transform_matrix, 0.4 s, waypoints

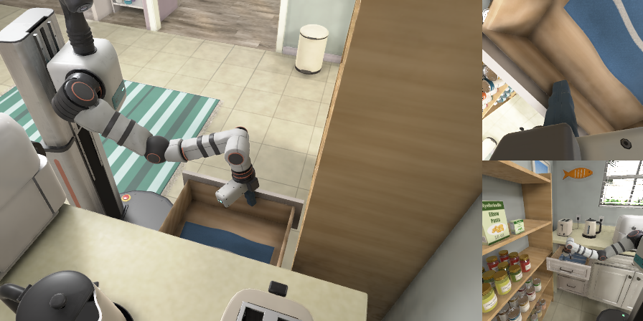R 582 -247 826, 24 -5 -97, -65 -75 -12, 0. Camera 581 -948 1699, -4 71 -70, 100 8 3
matrix: 0.724 -0.648 0.237 0.582 -0.656 -0.753 -0.052 -0.247 0.212 -0.118 -0.970 0.826; gripper: 0.000

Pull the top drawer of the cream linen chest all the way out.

matrix: 0.714 -0.660 0.233 0.600 -0.670 -0.741 -0.047 -0.170 0.203 -0.122 -0.971 0.826
